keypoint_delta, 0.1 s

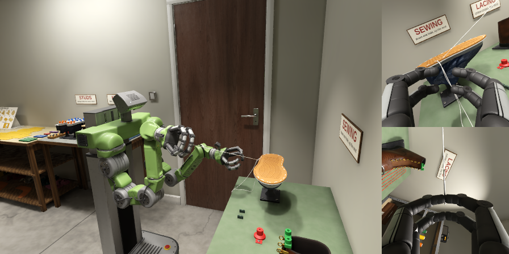R -19 252 769, 65 0 -76, 31 -91 26, 0, tips 18 -7 130, 18 6 130, -18 5 131, -18 -6 130. L 235 466 1112, 79 1 -62, -56 43 -71, 22, tips 18 19 130, 18 -19 131, -18 -19 131, -18 19 130. Base. Camera 1444, -1 24 97, 100 5 0

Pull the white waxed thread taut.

R452472458499500500499500500t500502498i500497497m500494497r500506497 L494488488494504496491490487t500500500i500500500m500500500r500500500 B500500500
